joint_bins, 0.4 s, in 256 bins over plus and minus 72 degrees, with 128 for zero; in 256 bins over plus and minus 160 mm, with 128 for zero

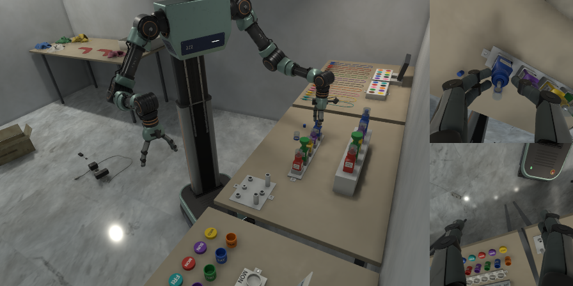R joints 0 38 110 39 -105 -90, 410 -386 222, 0 0 -100, -21 98 0, 126, tips 0 -75 146, 12 74 147, -12 74 147. L joints 12 28 75 26 -91 138, 461 445 113, -4 2 -100, 82 -58 -5, 33, tips 0 26 145, 12 -24 146, -12 -25 146. Torso joints 901. Base. Camera 1404 -583 897, -76 35 -55, 47 88 -9

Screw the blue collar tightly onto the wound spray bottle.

128 128 128 128 128 128 255 128 128 128 128 128 128 128 128 128 128 129 127 131 129 174 49 128 125 128 128 131 128 128 131 128 128 128 128 128
